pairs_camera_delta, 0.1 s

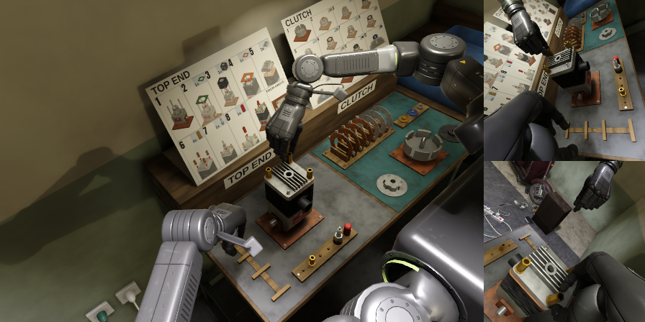R 121 -20 975, 7 70 71, -60 60 -53, 10, tips 15 29 124, 15 64 125, 6 44 74, -10 40 66, -22 40 59. L -12 177 797, 10 69 72, -37 70 -61, 13, tips 15 -27 124, 15 -67 126, 7 -43 74, -10 -40 66, -21 -39 60. Base. Camera 1787, -10 -69 -72

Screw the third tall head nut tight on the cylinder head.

R: position x=+0 y=+1 z=-1 rotation rx=-2.5 ry=-21.9 rz=-23.3 grip=-1 thumb thumb_x=+0 thumb_y=+0 thumb_z=+0 index index_x=+0 index_y=-1 index_z=+0 middle middle_x=+0 middle_y=+0 middle_z=+0 ring ring_x=+0 ring_y=+0 ring_z=+0 little little_x=+0 little_y=+0 little_z=+0 | L: position x=-1 y=+0 z=+0 rotation rx=+0.0 ry=+0.1 rz=+0.0 thumb thumb_x=+0 thumb_y=+0 thumb_z=+0 index index_x=+0 index_y=+0 index_z=+0 middle middle_x=+0 middle_y=+0 middle_z=+0 ring ring_x=+0 ring_y=+0 ring_z=+0 little little_x=+0 little_y=+0 little_z=+0 | base forward=+0 left=+0 turn_left=+0.0
